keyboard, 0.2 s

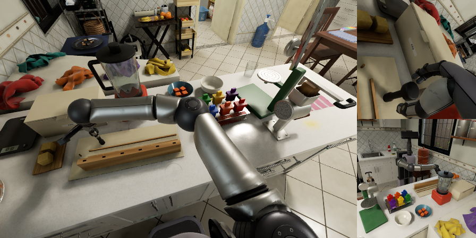R -337 461 318, 0 100 0, -74 0 68, 50, tips 13 8 105, 20 71 105, 5 71 105, -8 34 55. Base. Head -16 50. Camera 564, 0 77 64, 100 0 0

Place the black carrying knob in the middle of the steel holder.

> x4 thumb 0 4 1 index 0 -4 0 middle 0 -4 0
